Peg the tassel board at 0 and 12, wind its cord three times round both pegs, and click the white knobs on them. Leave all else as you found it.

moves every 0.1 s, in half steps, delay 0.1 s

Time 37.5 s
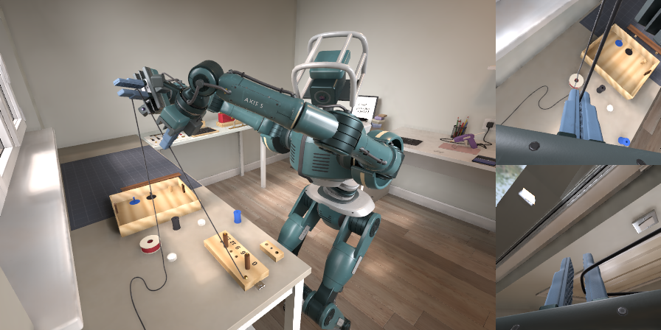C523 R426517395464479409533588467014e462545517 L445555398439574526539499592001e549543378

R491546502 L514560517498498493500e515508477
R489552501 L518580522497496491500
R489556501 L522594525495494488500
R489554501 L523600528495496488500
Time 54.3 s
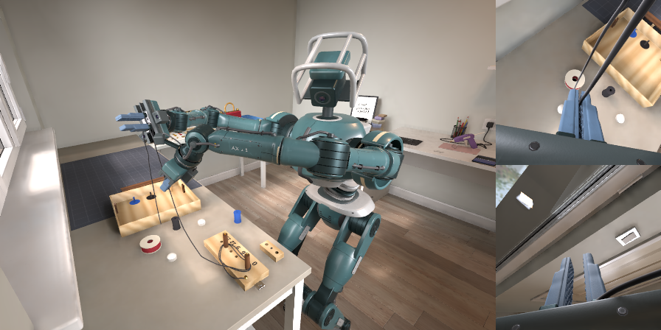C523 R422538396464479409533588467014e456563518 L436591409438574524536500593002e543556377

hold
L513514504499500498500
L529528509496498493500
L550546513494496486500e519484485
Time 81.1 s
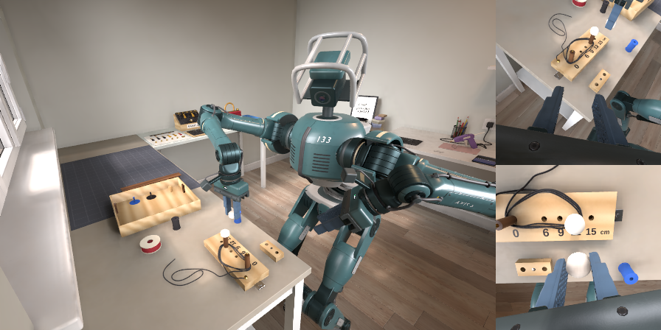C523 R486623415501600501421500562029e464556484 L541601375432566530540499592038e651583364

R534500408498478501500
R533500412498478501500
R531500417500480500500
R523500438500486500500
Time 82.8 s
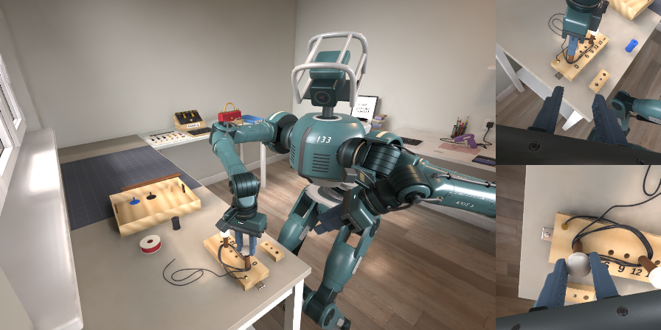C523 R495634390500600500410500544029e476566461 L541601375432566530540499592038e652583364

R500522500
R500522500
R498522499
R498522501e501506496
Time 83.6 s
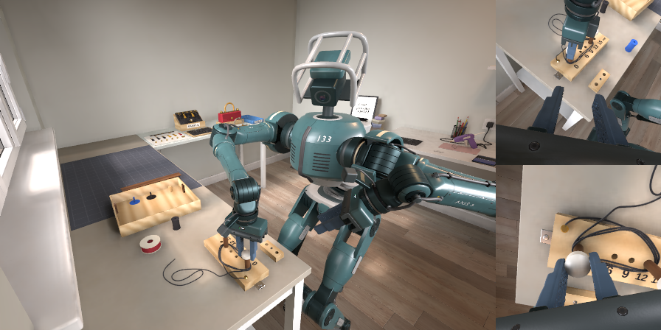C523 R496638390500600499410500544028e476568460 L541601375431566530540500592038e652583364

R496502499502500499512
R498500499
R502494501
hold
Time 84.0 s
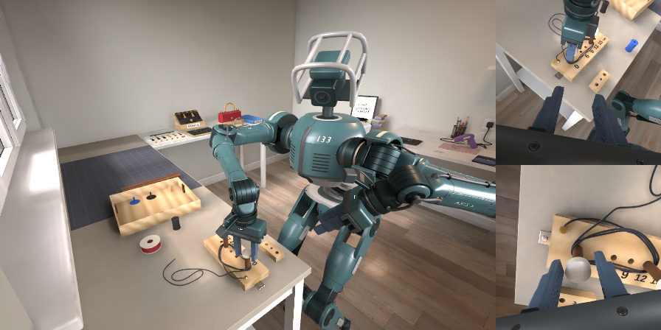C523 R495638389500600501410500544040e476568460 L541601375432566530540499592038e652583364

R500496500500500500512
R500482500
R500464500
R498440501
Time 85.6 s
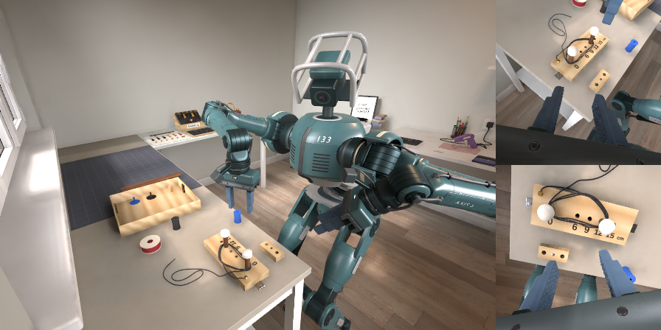C523 R492609409500600500410500544052e468551479 L541601375432566530540499592038e652583364

hold
hold
hold
hold
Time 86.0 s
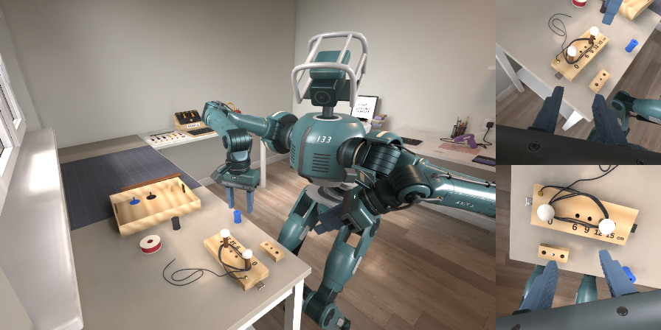C523 R492610409500600500410500544052e468551479 L541601375432566530540499592038e652583364

hold
hold
hold
hold
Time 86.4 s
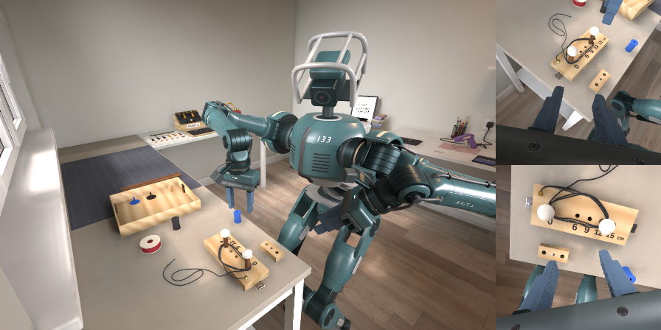C523 R492610409500600500410500544052e468551479 L541601375432566530540499592038e652583364

done
